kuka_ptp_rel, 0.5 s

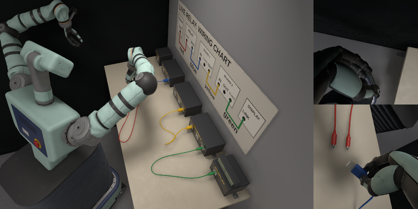R joints 133 56 -108 94 -68 75 41, 563 -89 125, 54 11 -83, -81 33 -48, 5, tips 15 48 97, 18 68 106, 3 63 106. L joints 146 88 -102 101 -100 121 -68, 502 271 271, 27 -59 -76, 28 -71 65, 24, tips 13 -21 105, 18 -58 105, 3 -58 106. Torso joints 123. Base. Camera -56 -716 926, 51 39 -76, 60 -80 -1

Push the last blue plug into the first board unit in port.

R: PTP_REL {A1 0.40, A2 10.05, A3 -1.27, A4 11.07, A5 -9.33, A6 -8.44, A7 -10.16}
R: GRIP(0.0)
